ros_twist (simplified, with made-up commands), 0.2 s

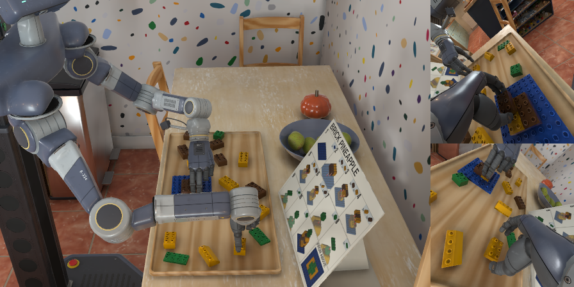R 565 -258 791, 0 0 -100, 9 100 0, 67, tips 15 6 124, 24 88 125, 6 88 125, -10 40 67, -22 39 60. L 444 -25 791, 0 -4 -100, -6 100 -4, 41, tips 15 -17 124, 24 -73 125, 7 -74 125, -11 -43 56, -22 -41 51. Base. Camera 512 -1270 1734, 0 84 -54, 100 -1 -2

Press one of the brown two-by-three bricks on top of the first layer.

right_twist: {linear: {x: 0.000, y: 0.000, z: 0.000}, angular: {x: 0.00, y: 0.00, z: 0.00}}
right_gripper: {position: 0.067}
right_thumb: {thumb_x: 0.000, thumb_y: 0.000, thumb_z: 0.000}
right_index: {index_x: 0.000, index_y: 0.000, index_z: 0.000}
right_middle: {middle_x: 0.000, middle_y: 0.000, middle_z: 0.000}
right_ring: {ring_x: 0.000, ring_y: 0.000, ring_z: 0.000}
right_little: {little_x: 0.000, little_y: 0.000, little_z: 0.000}
left_twist: {linear: {x: 0.000, y: 0.000, z: 0.013}, angular: {x: 0.04, y: -0.01, z: 0.01}}
left_gripper: {position: 0.026}
left_thumb: {thumb_x: -0.004, thumb_y: -0.002, thumb_z: -0.005}
left_index: {index_x: 0.000, index_y: 0.000, index_z: 0.000}
left_middle: {middle_x: 0.000, middle_y: 0.000, middle_z: 0.000}
left_ring: {ring_x: 0.000, ring_y: 0.000, ring_z: 0.000}
left_little: {little_x: 0.000, little_y: 0.000, little_z: 0.000}
cmd_vel: {linear: {x: 0.000, y: 0.000}, angular: {z: 0.00}}
